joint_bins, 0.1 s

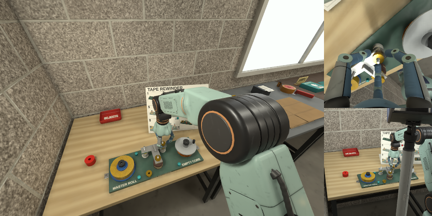R joints -19 28 83 -4 59 163, 511 173 71, -1 0 -100, -80 -60 0, 38, tips 0 -27 147, 23 14 147, -23 13 147. Torso joints 185. Base. Camera 65 205 619, 81 -5 -58, -6 -100 0

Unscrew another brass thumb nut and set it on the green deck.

128 128 128 128 128 128 47 128 128 128 128 128 128 128 128 128 128 128 128 128
